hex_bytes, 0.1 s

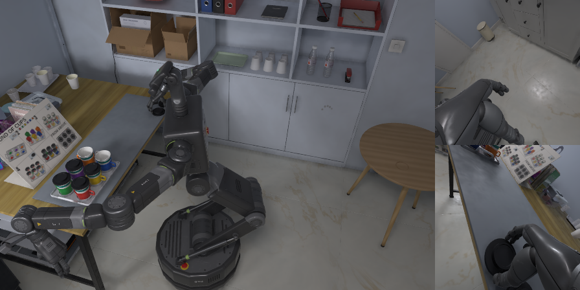R -399 1314 1834, 0 100 0, -92 0 -39, 75, tips 15 2 124, 24 91 125, 7 91 125, -10 40 66, -21 39 59. L -612 1151 655, -25 96 7, -85 -26 45, 93, tips 15 7 124, 24 -101 126, 6 -101 126, -10 -41 66, -22 -39 59. Base. Camera 2094, -1 66 75, 100 1 0

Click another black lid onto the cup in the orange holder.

8008008008008008004117FF8268008017DE8018007D680180080080080080080080080080080080080007D800800800800800800800800800800800800800800800800800800
